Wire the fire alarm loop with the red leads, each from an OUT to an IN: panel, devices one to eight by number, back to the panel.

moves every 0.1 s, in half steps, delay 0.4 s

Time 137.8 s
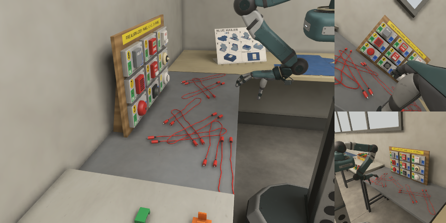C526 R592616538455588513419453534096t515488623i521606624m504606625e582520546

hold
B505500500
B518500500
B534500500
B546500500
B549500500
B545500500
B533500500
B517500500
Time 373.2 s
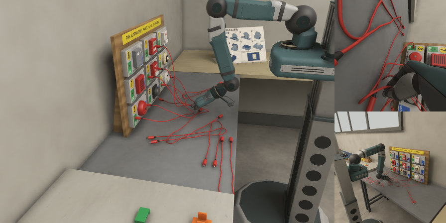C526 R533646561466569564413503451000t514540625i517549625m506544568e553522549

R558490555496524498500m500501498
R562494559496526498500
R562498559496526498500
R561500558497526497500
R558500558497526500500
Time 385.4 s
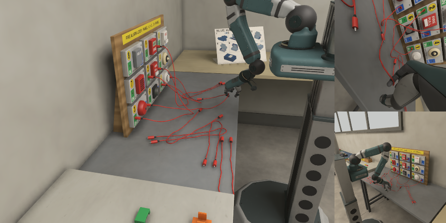C526 R586642586515589544404503527013t515527624i515566625m506543574e579514589

hold
hold
hold
hold
R488492505489522518500i500501500
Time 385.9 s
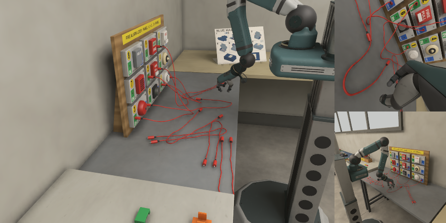C526 R576637593515591538405503530013t515527624i515566625m506543574e581501584

R478486512481544536500
R477484513477550543500
R478486512477550543500
R480486513477548546500
R480488513477546546500
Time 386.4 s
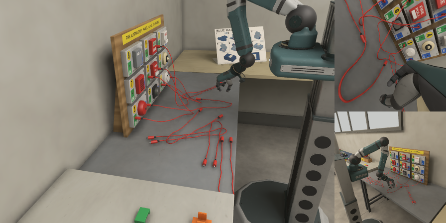C526 R574636594510594532409496541014t515527624i515567625m506543574e582501584

R478490512475546547500
R480492510474544548500
R480500510474542548500
R480508510474540548500
R480516510472538550500
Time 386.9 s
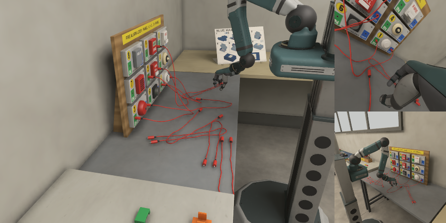C526 R567632596479597512443478579014t515526624i515567625m506543574e583502586

R480524510472536553500
R480530510472534550500
R481536509474528546500
R484548506483518532500
R490552504489510518500
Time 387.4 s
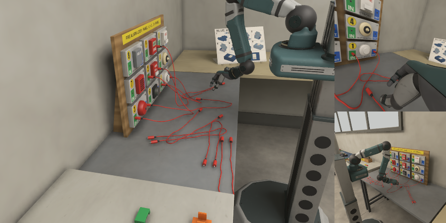C526 R560633599440580504488485598014t515526624i515567625m506543574e580511589

R496534501494504508500
hold
R501500501
hold
hold
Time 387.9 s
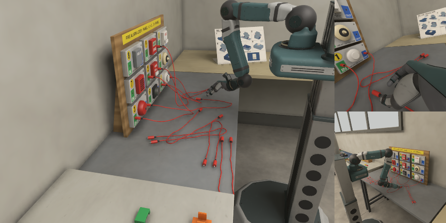C526 R555644600419559506509503600014t515526624i515567625m506543574e577530590

R500500500500500500500
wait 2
R480506508500498500500
R461514514500494500500
R456518514500494500500
R461520511500494500500
R471522507
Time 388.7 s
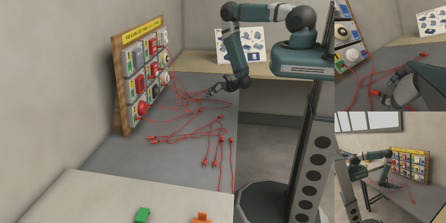C526 R555644600419558506509503600014t515526624i515567625m506543574e577532590

R483522505500498500500
R493520504
R499516501
R500510500
hold
